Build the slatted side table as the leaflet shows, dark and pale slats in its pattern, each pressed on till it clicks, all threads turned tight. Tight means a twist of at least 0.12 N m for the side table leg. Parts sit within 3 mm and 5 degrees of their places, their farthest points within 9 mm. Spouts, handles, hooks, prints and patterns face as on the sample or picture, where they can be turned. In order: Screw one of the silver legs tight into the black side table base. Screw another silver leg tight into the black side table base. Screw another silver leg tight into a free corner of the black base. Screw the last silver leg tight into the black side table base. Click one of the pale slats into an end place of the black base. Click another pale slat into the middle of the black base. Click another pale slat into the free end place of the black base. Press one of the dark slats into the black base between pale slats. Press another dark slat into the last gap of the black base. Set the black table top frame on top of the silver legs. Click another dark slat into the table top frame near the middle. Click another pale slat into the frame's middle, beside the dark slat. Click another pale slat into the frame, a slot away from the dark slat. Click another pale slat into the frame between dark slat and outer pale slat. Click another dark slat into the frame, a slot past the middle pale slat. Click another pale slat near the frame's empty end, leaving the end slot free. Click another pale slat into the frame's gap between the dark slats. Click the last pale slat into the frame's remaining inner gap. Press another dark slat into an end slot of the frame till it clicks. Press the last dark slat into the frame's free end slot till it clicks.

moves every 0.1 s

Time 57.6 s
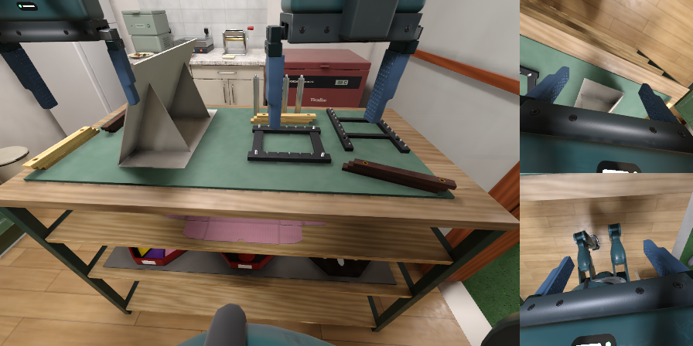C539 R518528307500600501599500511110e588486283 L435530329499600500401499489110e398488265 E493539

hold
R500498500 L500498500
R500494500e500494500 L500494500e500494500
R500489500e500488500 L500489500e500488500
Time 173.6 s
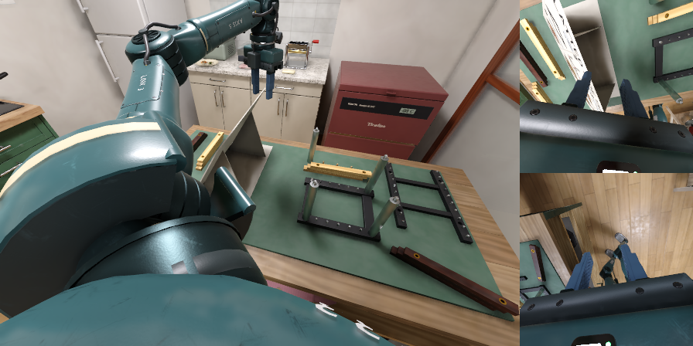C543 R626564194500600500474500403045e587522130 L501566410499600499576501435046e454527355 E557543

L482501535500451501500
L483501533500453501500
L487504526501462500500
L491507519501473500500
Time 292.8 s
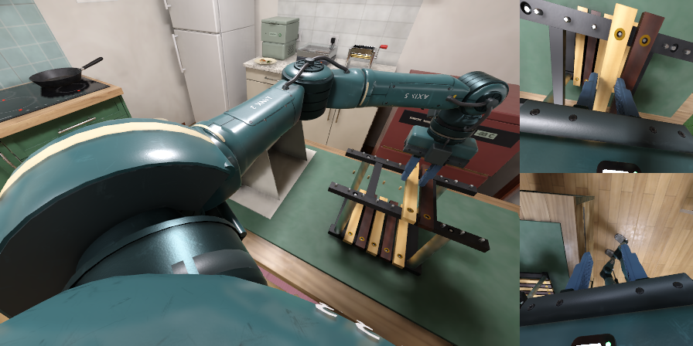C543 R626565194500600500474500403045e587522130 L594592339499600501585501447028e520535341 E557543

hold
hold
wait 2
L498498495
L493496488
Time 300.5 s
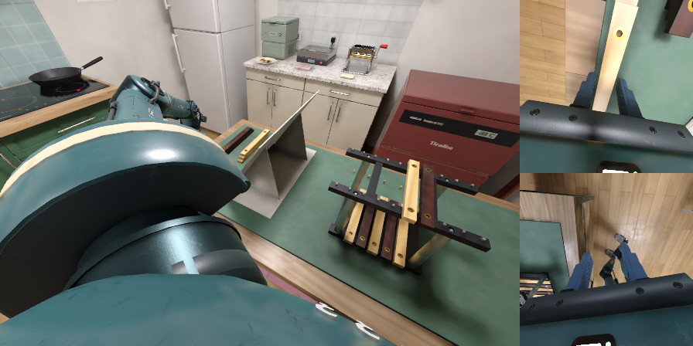C543 R626564194500600500474500403045e587522130 L436635416498600500583502445034e440545350 E557543

hold
hold
hold
hold
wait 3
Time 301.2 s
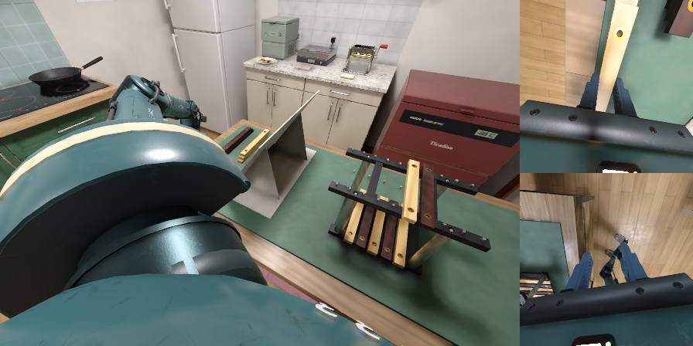C543 R626564194500600500474500403045e587522130 L436635416498600500583502445023e440545350 E557543

L501484500
L504467498500502499500
L514454491499507499500
L524449485499512500500
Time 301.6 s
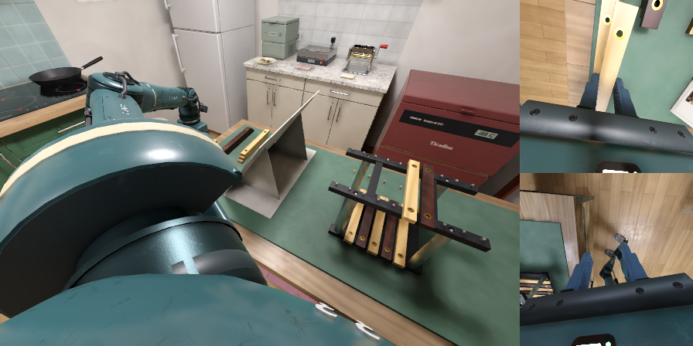C543 R626564194500600500474500403045e587522130 L438624415499600499581501441023e431541346 E557543

L534448482500517500500
L539451479500520500500
L542454476500522500500
L542456476499522500500
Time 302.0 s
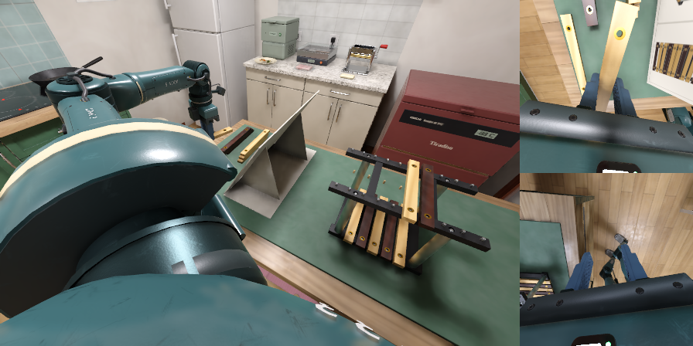C543 R626564194500600500474500403045e587522130 L456601405498600501559502420023e422540339 E557543

L543456476499522500500
L544456476499523500500
L544456476499523500500
L543456476499522500500
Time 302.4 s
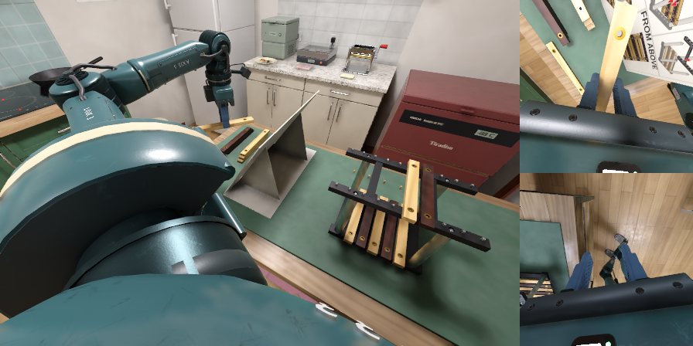C543 R626564194500600500474500403045e587522130 L474582396498600501531502405023e423539340 E557543

L544456476499522500500
L544458476499522500500
L545467476499523500500
L546478475500524500500
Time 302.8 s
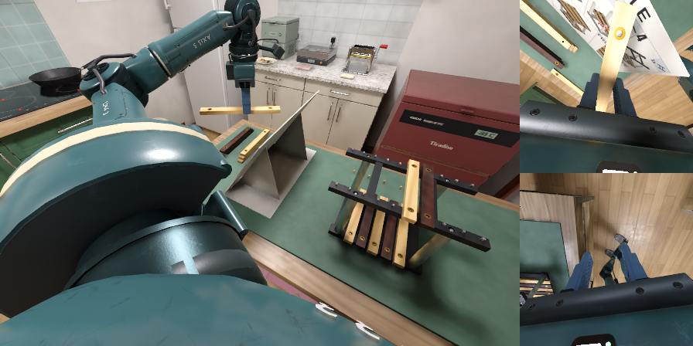C543 R626564194500600500474500403045e587522130 L493566385499600501498501400023e432538347 E557543

L550490472500526500500
L554497470499528500500e531494514
L557500469499529500500e536493515
L559500468500529500500e540492514
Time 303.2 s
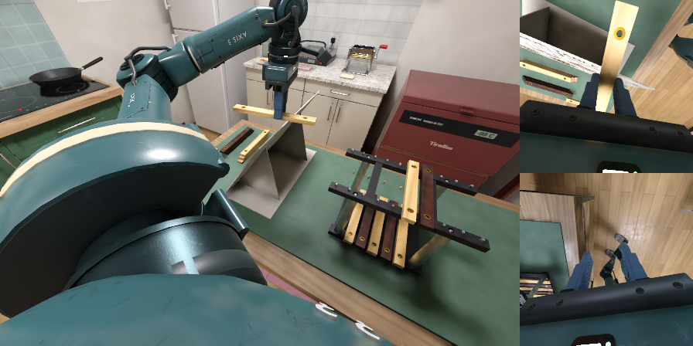C543 R626565194500600500474500403045e587522130 L516565372499600501459500409023e446536353 E557543

L558501468500529500500
L558500468500530500500
L558501468500530499500
L558503469500529499500
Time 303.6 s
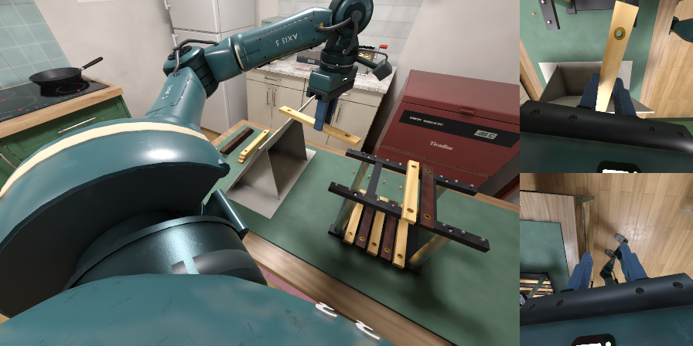C543 R626565194500600500474500403045e587522130 L540566359499600501424500435023e466533357 E557543

L557507469500529500500
L556511469500529500500e552498496
L556514469500529499500e552498492
L556514470500528499500
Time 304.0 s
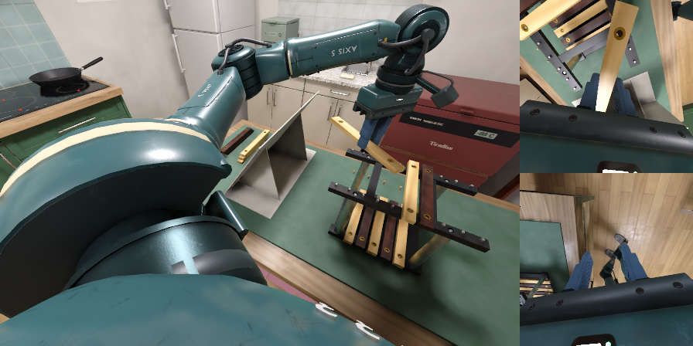C543 R626565194500600500474500403045e587522130 L561570347499600501405500468023e489533355 E557543

L556515470500528500500
L556516470500529500500
L556516470500529499500
L555516470500528499500
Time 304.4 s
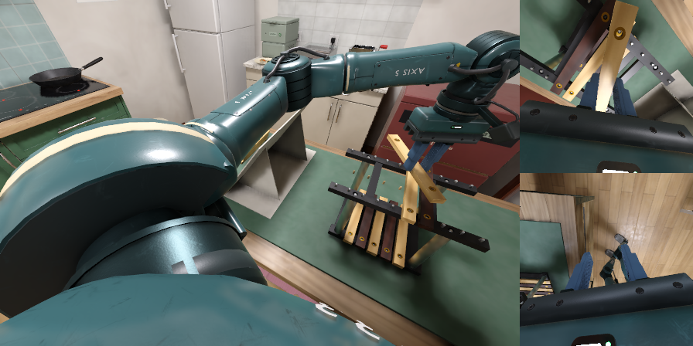C543 R626565194500600500474500403045e587522130 L585576334499600501400499510023e512534346 E557543

L556515470500528499500
L554514471500527499500
L544512476501523500500
L532509484501516499500
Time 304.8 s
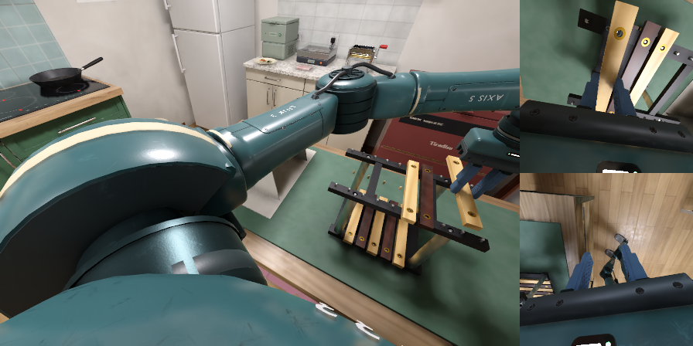C543 R626565194500600500474500403045e587522130 L606583321498600501412498547023e532535329 E557543

L517504493500508499500
L505501499
hold
L500500501500500500500
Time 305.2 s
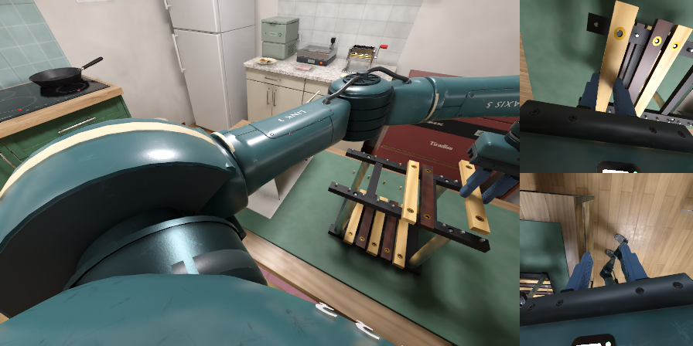C543 R626565194500600500474500403045e587522130 L610584319499600501415499553023e536535324 E557543

hold
hold
L499510500
L499520499
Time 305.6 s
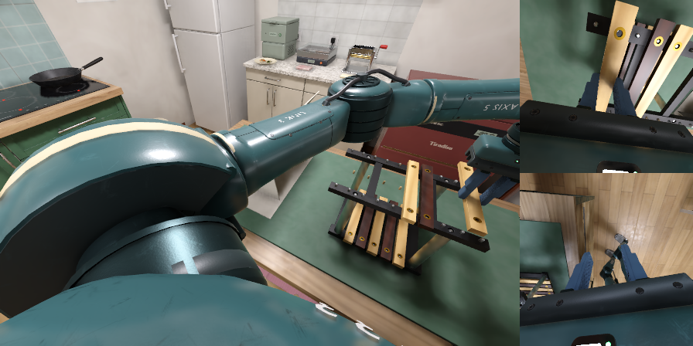C543 R626565194500600500474500403045e587522130 L610585319499600501415499553023e536536324 E557543

L499520500
L500514500
L500511500
L500510500
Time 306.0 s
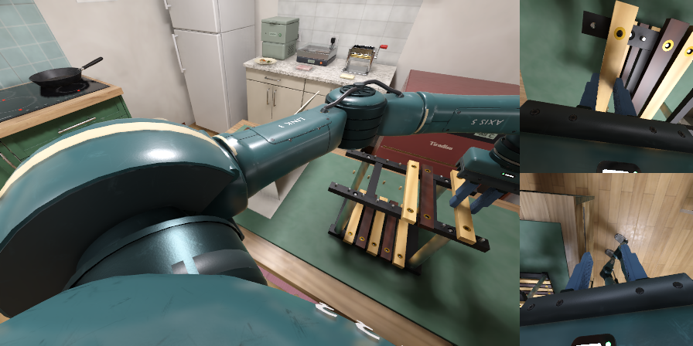C543 R626565194500600500474500403045e587522130 L610593319499600501415499553023e536540325 E557543

hold
L500502500
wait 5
L500501500
hold
hold
L500502500
L500505500
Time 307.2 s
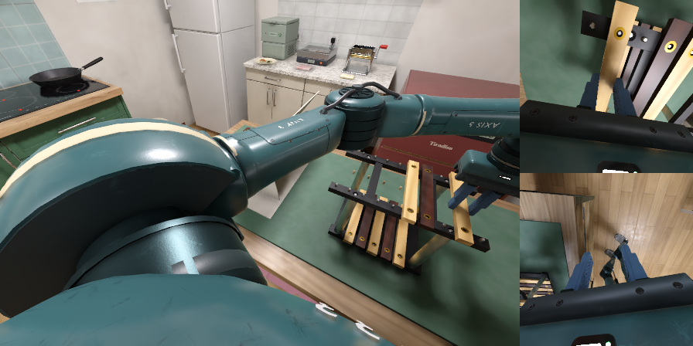C543 R626565194500600500474500403045e587522130 L610594319500600500415499553023e536540325 E557543

L500508500
L500511500
L500513500
L500513500
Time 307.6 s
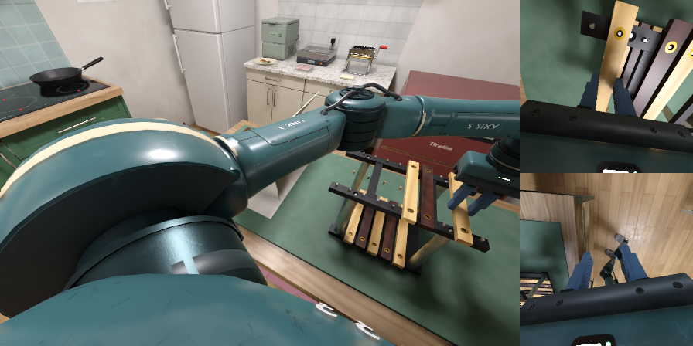C542 R626565194500600500474500403045e588522131 L611594319500600501415499553023e536541325 E557543

L500514500
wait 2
L500508500500500501510
L500504500500500501508
L500503500
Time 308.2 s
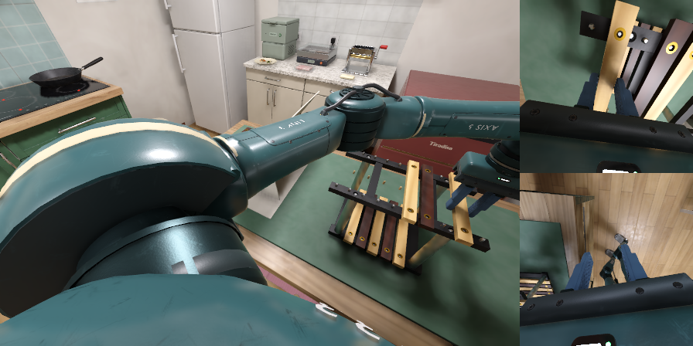C543 R626565194500600500474500403045e588522130 L610595319499600501415499553027e536541325 E557543

hold
L499497500
hold
hold
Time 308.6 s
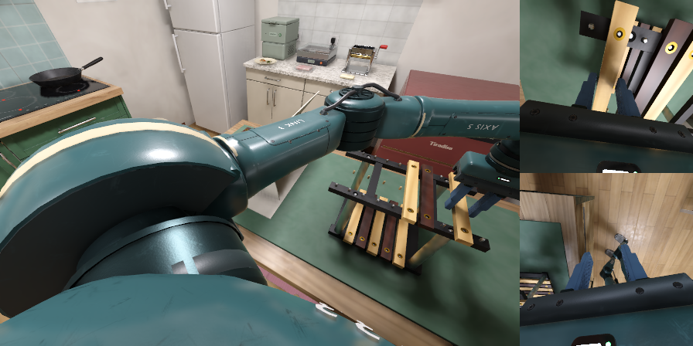C543 R626565194500600500474500403045e587522130 L610595319499600501415499553031e536541325 E557543

hold
hold
L499486501500500500515
L494473503500497500500
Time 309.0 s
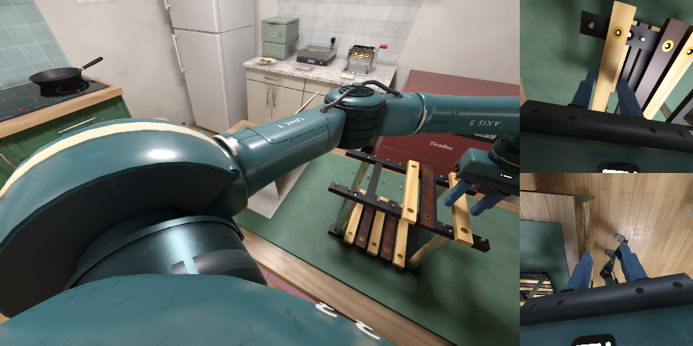C543 R626565194500600500474500403045e587522130 L610593319499600501415499553037e536540325 E557543

L478469512500489500500
L460475523500480500500
L448482531500473500500
L444487532499471500500
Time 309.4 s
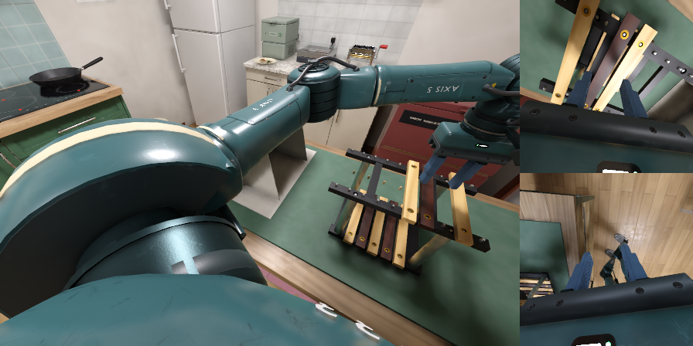C543 R626565194500600500474500403045e587522130 L593581329500600501403499525046e523536339 E557543

L443489532499470500500
L443489533500470501500
L443489533500470501500
L442489533499470500500
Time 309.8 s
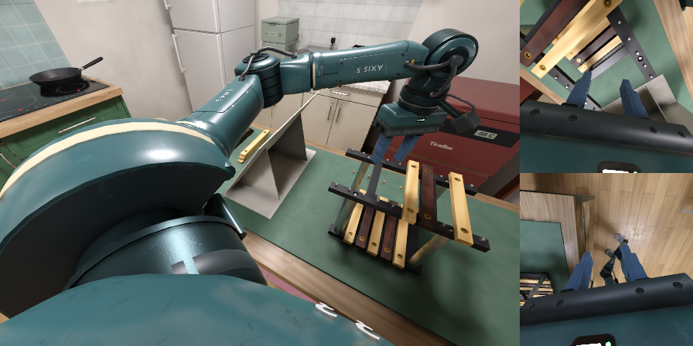C543 R626565194500600500474500403045e587522130 L569576343500600501402500482046e500535352 E557543

L442489533499470500500
L442489533500470501500
L443489533500471501500
L444489532500471501500
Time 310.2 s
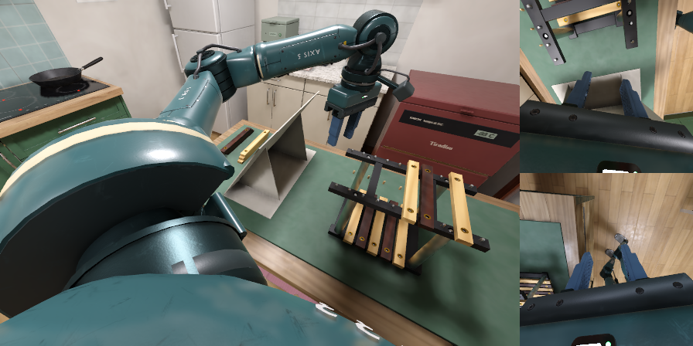C543 R626565194500600500474500403045e587522130 L545571357500600501418500442046e476535358 E557543

L443489532500471501500
L443489532500471500500
L443491533499470500500
L445494532499471500500
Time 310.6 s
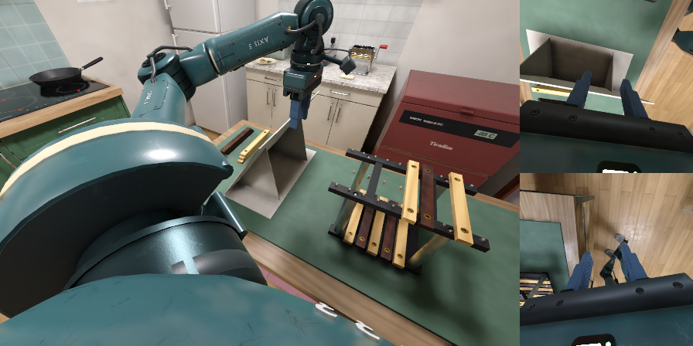C543 R626565194500600500474500403045e587522130 L521567371500600500451500413046e455536356 E557543

L449497530500474501500
L455502527500477501500
L459514524500478501500
L460526523500479501500
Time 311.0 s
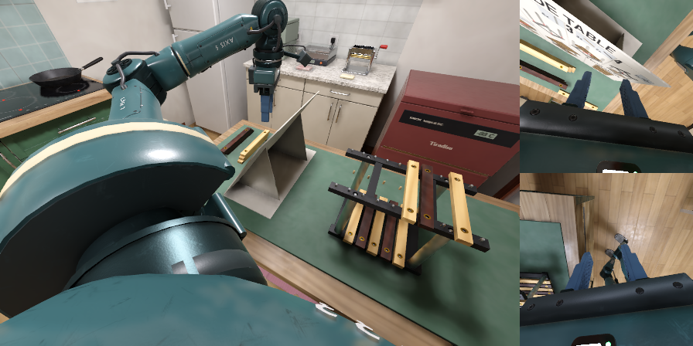C543 R626565194500600500474500403045e587522130 L502570382499600500483500401046e440537351 E557543

L459535524501479500500
L457540525501478500500
L456542525500477500500
L455542526500477500500e482502488
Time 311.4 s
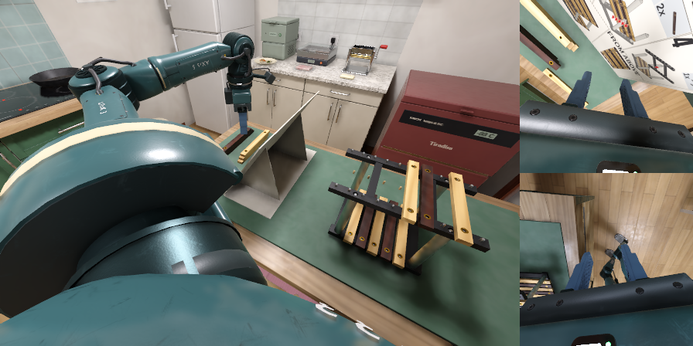C543 R626565194500600500474500403045e587522130 L484587393499600500515500401046e429538345 E557543

L455542526500477500500e486503491
L456541526500477500500e490502493
L456541526501477500500e495500497
L456541525501477500500e500500501
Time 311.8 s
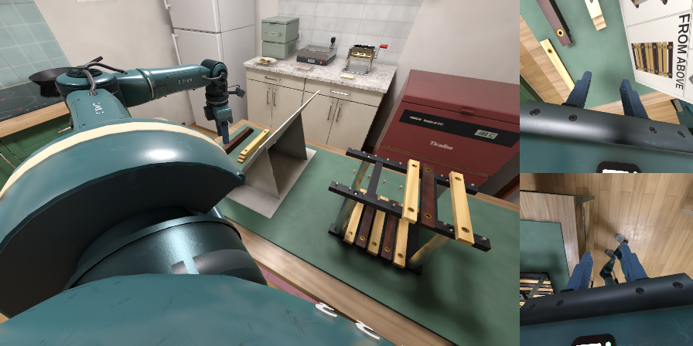C543 R626564194500600500474500403045e587522130 L465604404499600500547500412046e425538342 E557543

L456542525500477500500e506501505
L457541526500477500500e513503509
L457541525500477500500
L459540524500478500500
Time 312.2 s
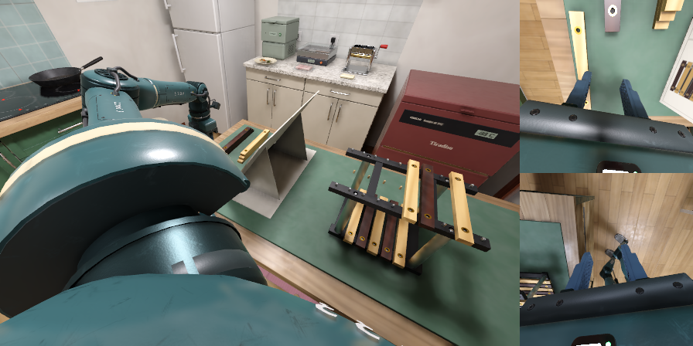C543 R626564194500600500474500403045e587522130 L448619413499600499571500430046e430540345 E557543

L466534520501482501500
L477525515501488501500
L489513508501494500500
hold
